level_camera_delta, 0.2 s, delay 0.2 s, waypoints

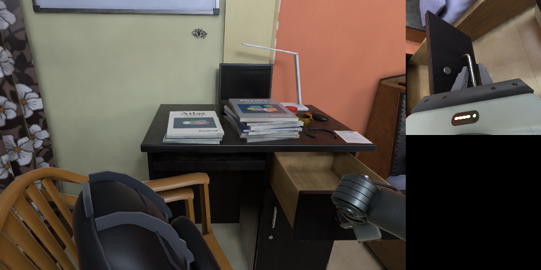R 436 479 525, 52 73 45, 3 51 -86, 30. Camera 545, 0 38 93, 100 -1 0

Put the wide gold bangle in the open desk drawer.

R493491494503500494500
